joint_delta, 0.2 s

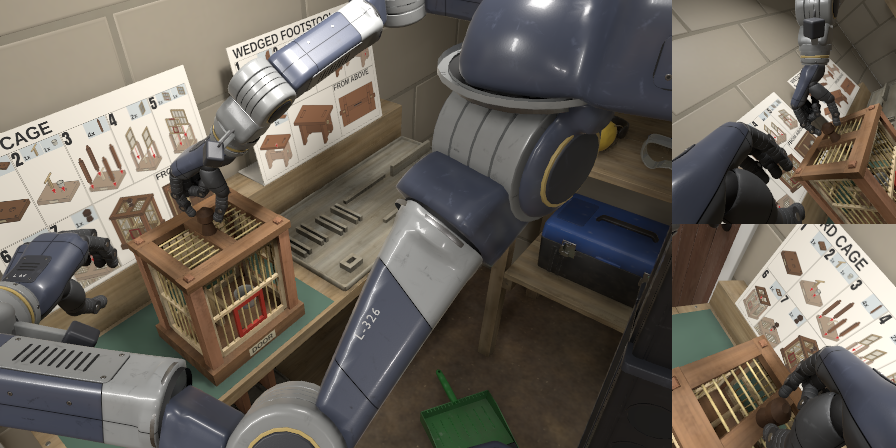R joints -7 88 -102 69 54 -63 74, 550 147 265, 4 0 -100, 96 27 4, 18, tips 16 24 124, 16 70 125, 7 45 70, -10 42 62, -22 41 56. L joints 67 56 -53 58 114 -90 -82, 518 356 307, 25 -51 -82, -36 73 -57, 34, tips 15 -22 124, 21 -71 126, 4 -71 126, -13 -72 122, -28 -74 109. Torso joints 755. Base. Camera -2 604 751, 44 -66 -61, -85 -52 -5

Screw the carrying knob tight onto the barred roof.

R500500500500500500500494t483506500i516494500m500500499r500500500l500500500 L500500500500500500500501t500500500i500500500m500500500r500500500l500500500
